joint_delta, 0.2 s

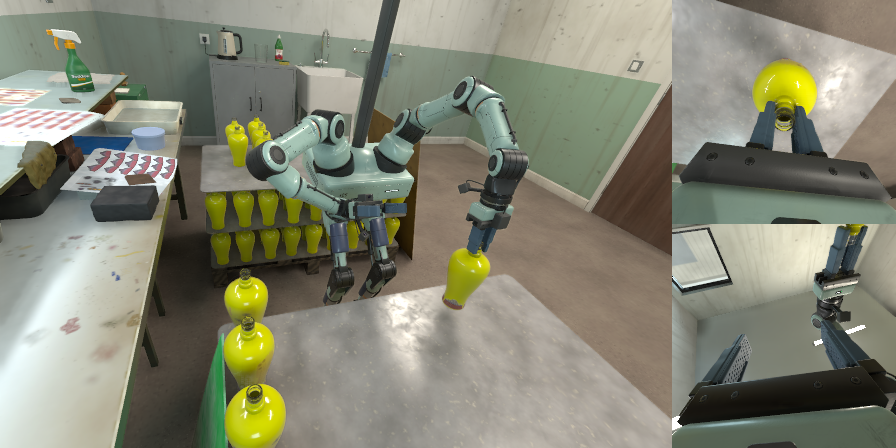R joints 50 68 32 137 -71 -98 -66, 332 -123 128, 85 25 46, -21 97 -14, 94. L joints -20 47 -5 65 -21 62 23, 496 58 90, 7 -1 -100, 0 100 -1, 25. Torso joints 267. Camera 955 -576 544, -76 36 -54, 37 92 11

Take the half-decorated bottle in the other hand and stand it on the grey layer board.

R500500500500499500500500 L510519497511498469501475
